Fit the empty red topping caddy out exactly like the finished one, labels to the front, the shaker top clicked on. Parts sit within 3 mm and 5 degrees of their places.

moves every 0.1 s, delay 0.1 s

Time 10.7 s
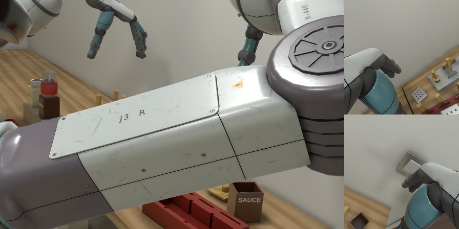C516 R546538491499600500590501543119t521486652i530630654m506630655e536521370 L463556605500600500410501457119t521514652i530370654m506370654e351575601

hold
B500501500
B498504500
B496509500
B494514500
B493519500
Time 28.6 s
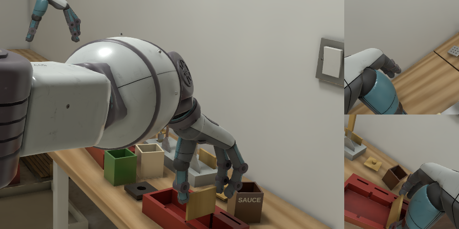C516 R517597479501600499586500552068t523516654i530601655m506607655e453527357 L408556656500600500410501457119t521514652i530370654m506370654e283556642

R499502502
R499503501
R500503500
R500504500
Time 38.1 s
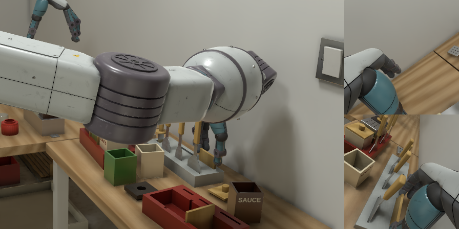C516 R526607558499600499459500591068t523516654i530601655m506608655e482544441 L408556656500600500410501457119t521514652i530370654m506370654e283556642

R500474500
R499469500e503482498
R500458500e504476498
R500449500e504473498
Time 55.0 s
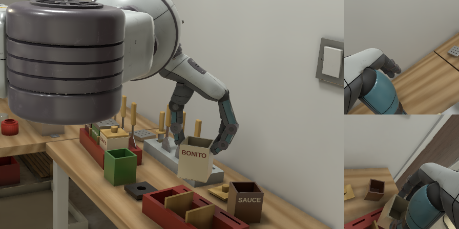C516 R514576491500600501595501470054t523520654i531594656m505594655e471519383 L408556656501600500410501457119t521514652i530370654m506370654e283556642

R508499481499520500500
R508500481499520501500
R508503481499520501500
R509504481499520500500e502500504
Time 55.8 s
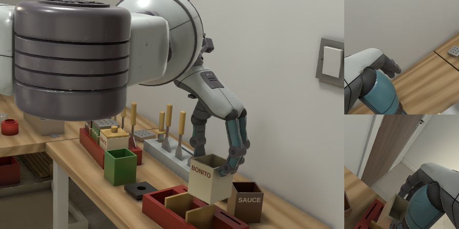C516 R521581475500600501565501424054t523520654i531594656m505594655e472519385 L408556656500600500410501457119t521514652i530370654m506370654e283556642

R502519496e502497505
R500512499
R500504500
hold
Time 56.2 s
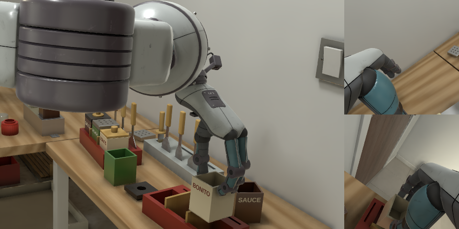C516 R522588474500600501560501420054t523520654i531594656m505594655e473518386 L408556656500600500410500457119t521514652i530370654m506370654e283556642

hold
hold
R501500500499501500500
R502501500499502499500
hold
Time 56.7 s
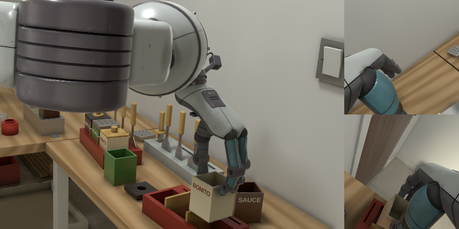C516 R522587473500600500559500420054t523520654i531594656m505594655e473518386 L408556656500600500410501457119t521514652i530370654m506370654e283556642

R501503500
R500507500
R499512500
R500516500
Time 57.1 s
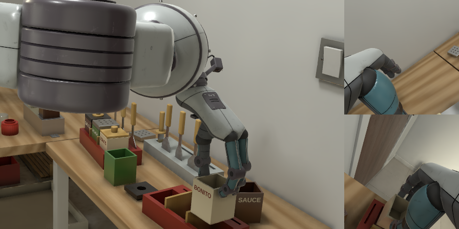C516 R522589474501600500558499419054t523520654i531594656m505594655e473519387 L408556656500600500410501457119t521514652i530370654m506370654e283556642

R500519500
R500520500
R500519500e500505500
R500518500e500504500
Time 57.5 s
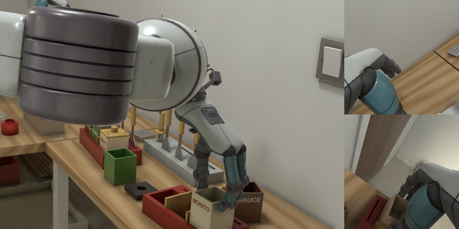C516 R522595474501600500558499419054t523520654i531594656m505594655e473522388 L408556656500600500410500457119t521514652i530370654m506370654e283556642

R500514500
R499509500
hold
hold
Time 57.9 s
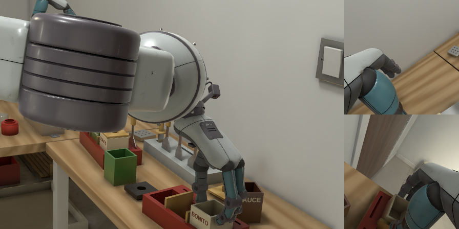C516 R522602474501600500558499419054t523520654i531594656m505594655e473524388 L408556656500600500410500457119t521514652i530370654m506370654e283556642

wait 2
Rt500506500i500496500m500497500
Rt500502500i500499500m500499500
R500499500t500499500i500501500m500501500
hold
Rt500499500i500501500
R500499500t500499500i500501500m500501500
R500493500t500497500i500503500m500503500
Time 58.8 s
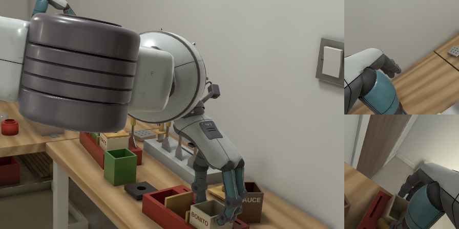C516 R522602474501600500558499419057t523518654i531596656m505596656e473524388 L408556656500600500410500457119t521514652i530370654m506370654e283556642

R500485500t500494499i500507499m500506499
R500476500t499492499i500510499m500508499
R500469500t499495500i499507499e499486497
R500459500t499499500i499503500e499479498
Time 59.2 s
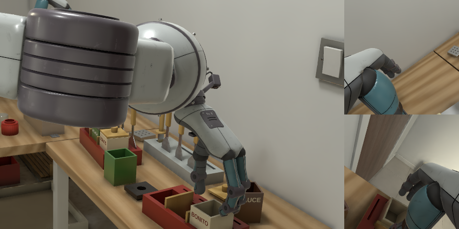C516 R522595474501600500558499419071t522512653i531604655m505603655e473522388 L408556656500600500410500457119t521514652i530370654m506370654e283556642

R500452500i499500500e498467498
R500452501i500499500e498458502
R500461501e497457502
R500485500e498471503
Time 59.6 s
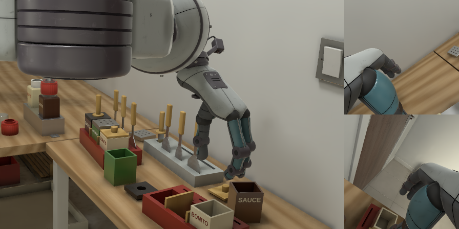C516 R522577474501600500558499419073t521512653i530605655m505605655e472510387 L408556656500600500410501457119t521514652i530370654m506370654e283556642

R500504500e500489504
R500511500e501498503
R501506500e501502502
Re500502499
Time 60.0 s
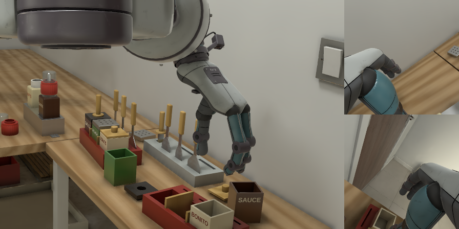C516 R522577474501600500558499419073t521512653i530604655m505605655e472503388 L408556656500600500410500457119t521514652i530370654m506370654e283556642

hold
hold
hold
R500492500t500498500i500502500m500502500
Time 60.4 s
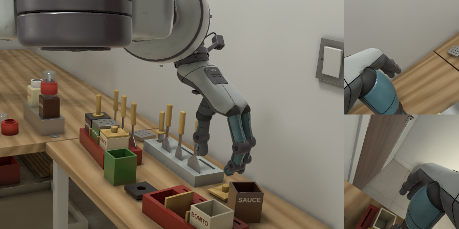C516 R522577474501600500558499419073t521512653i530604655m505605655e472503388 L408556656501600500410501457119t521514652i530370654m506370654e283556642

R499485501500498500500
R497483504500492500500
R494489507500486500500e496493494
R493495509500482500500e495494492
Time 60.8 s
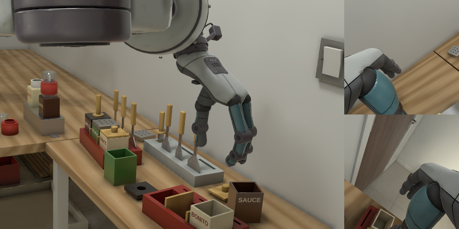C516 R522572475501600500564499423076t521510653i530606655m505606655e471502387 L408556656500600500410500457119t521514652i530370654m506370654e283556642

R493498510500480500500
R492500510500480500500
R492501510500480500500
R493502510501479500500
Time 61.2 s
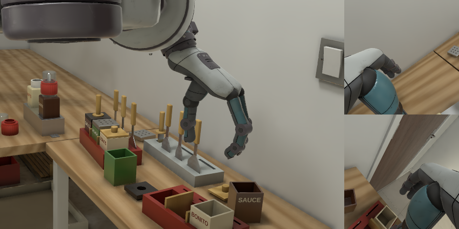C516 R519571479501600499582499443076t521510653i530606655m505606655e469501383 L408556656500600500410500457119t521514652i530370654m506370654e283556642

R492502510501479500500
R492502510501480500500e494501487
R492503510500480500500e492500487
R493504510500479500500e493501488
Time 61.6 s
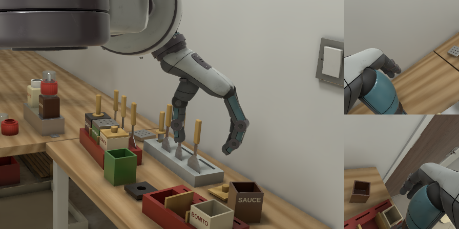C516 R516572483501600500595499469076t521510653i530606655m505606655e467502379 L408556656501600500410501457119t521514652i530370654m506370654e283556642

R492505510501479500500
R493503510501480500500
R492504510501480501500
R492504510501480500500
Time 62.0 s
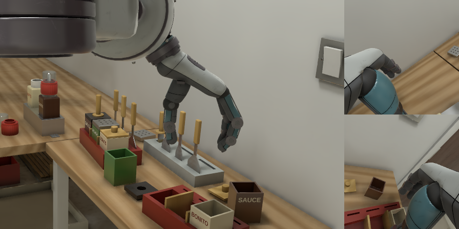C516 R513574487501600500600499494076t521510653i530606655m505606655e464503374 L408556656501600500410501457119t521514652i530370654m506370654e283556642

R492504510501480500500e494504489
R493504510501479500500e494502490
R493503510501479500500
R493504510501480500500
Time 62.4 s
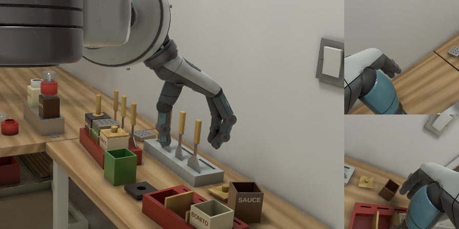C516 R510575491500600500597500522076t521510653i530606655m505606655e462505370 L408556656500600500410501457119t521514652i530370654m506370654e283556642

R493504510500480501500
R493504510500480501500
R493503510501479500500
R492504510501480500500e498500497
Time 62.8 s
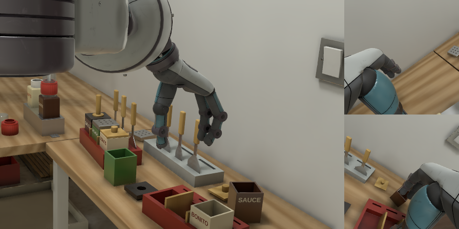C516 R506577495500600500585500552076t521510653i530606655m505606655e461506368 L408556656500600500410501457119t521514652i530370654m506370654e283556642

R492504510501480500500
R492504510500480501500
R493503510500479501500
R493503510501479500500
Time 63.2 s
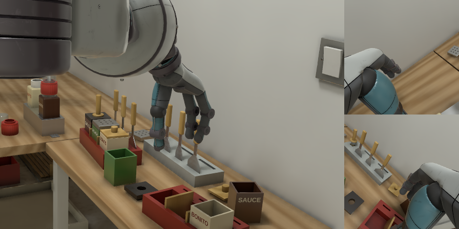C516 R503578500500600500567500574076t521510653i530606655m505606655e460506367 L408556656500600500410501457119t521514652i530370654m506370654e283556642

R493504510501480500500
R492504510501480500500e504498507
R493504511500480501500
R492503511500479500500
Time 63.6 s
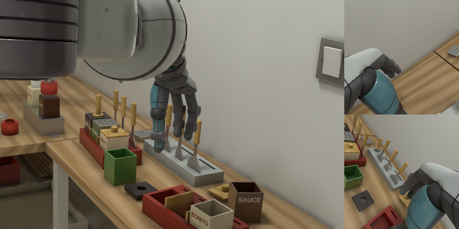C516 R500580504500600501543499590076t521510653i530606655m505606655e461507369 L408556656500600500410501457119t521514652i530370654m506370654e283556642

R492506510500480501500
R493504510501480500500
R493504510500480500500
R492504510500479500500
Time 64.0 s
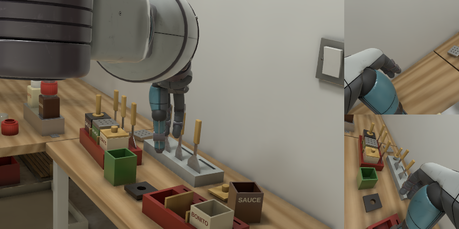C516 R497581508500600501516499599076t521510653i530606655m505606655e464508373 L408556656500600500410500457119t521514652i530370654m506370654e283556642

R493503511500479500500
R493504511500479501500e510504516
R493504510500480501500
R493504510500480500500
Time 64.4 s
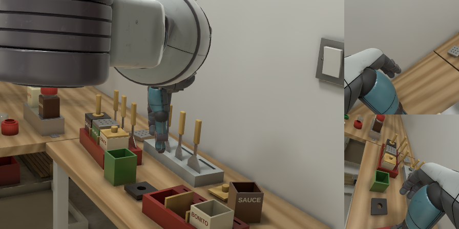C516 R494583512499600501487499599076t521510653i530606655m505606655e468510378 L408556656500600500410500457119t521514652i530370654m506370654e283556642

R492504510500480500500
R492504511500479500500
R492504511500479500500
R492504511499479500500e511504524
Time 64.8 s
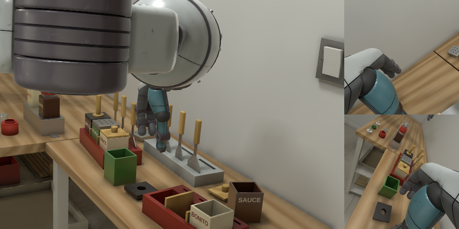C516 R491584516499600501459499591076t521510653i530606655m505606655e472514386 L408556656500600500410500457119t521514652i530370654m506370654e283556642

R493504510499480500500e511503526
R493503511499480500500e510503525
R493504510500481500500e509505524
R495502507500488500500
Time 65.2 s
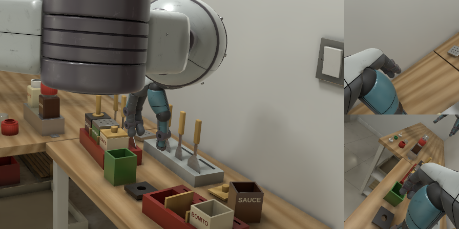C516 R488586520499600500435499576076t521510653i530606655m505606655e476516395 L408556656500600500410500457119t521514652i530370654m506370654e283556642

R498502502
hold
R500500499500500500500
hold
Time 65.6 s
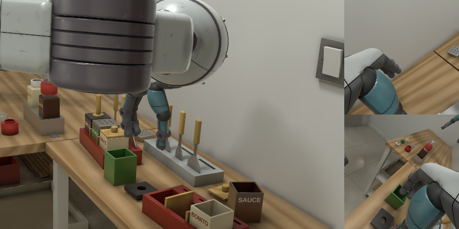C516 R487586521499600500430499571076t521510653i530606655m505606655e478516399 L408556656500600500410500457119t521514652i530370654m506370654e283556642

R498501503500496500500
R496502507500488500500
R493504510500482500500
R492504511500480500500e508503528
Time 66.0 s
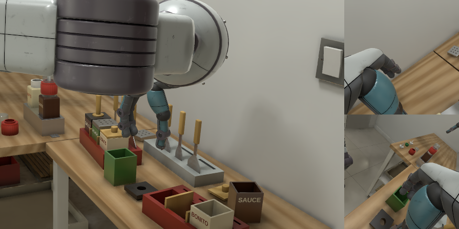C516 R485587523499600500422499563076t521510653i530606655m505606655e479517402 L408556656500600500410501457119t521514652i530370654m506370654e283556642

R492504511499479500500e508501531
R492503510499479500500e507501531
R492503511500479500500e506503530
R493504511500480500500e505503529
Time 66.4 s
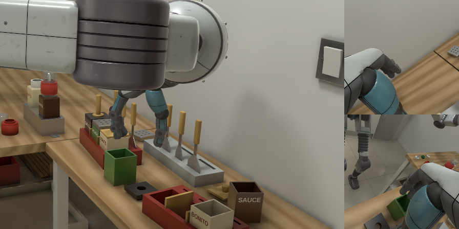C516 R483588527499600500409499541076t521510653i530606655m505606655e482519413 L408556656500600500410500457119t521514652i530370654m506370654e283556642

R492505511499480500500e504503529
R493504511499480500500e504502531
R492503511500479500500e503501530
R492505510500479500500e502502529
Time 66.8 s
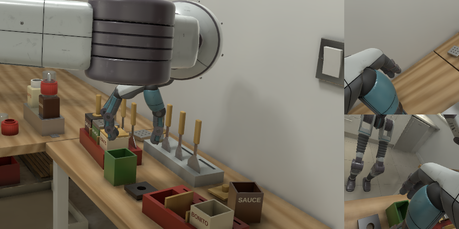C516 R479590532498600500401498511076t521510653i530606655m505606655e483520425 L408556656500600500410500457119t521514652i530370654m506370654e283556642

R492503510500480499500e501500528
R492505510499480499500e501501530
R492507511499480499500e500502529
R492507511500480500500e500502529
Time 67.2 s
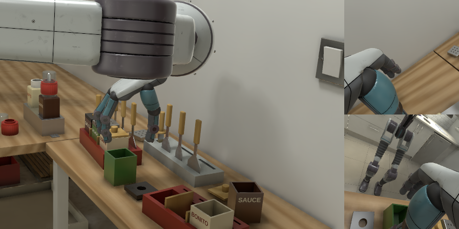C516 R476592535499600500402499482076t521510653i530606655m505606655e484520436 L408556656500600500410500457119t521514652i530370654m506370654e283556642

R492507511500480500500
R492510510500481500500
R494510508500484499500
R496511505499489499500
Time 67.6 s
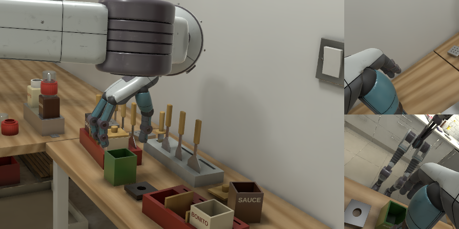C516 R473595540499600500410499456076t521510653i530606655m505606655e484522447 L408556656500600500410500457119t521514652i530370654m506370654e283556642

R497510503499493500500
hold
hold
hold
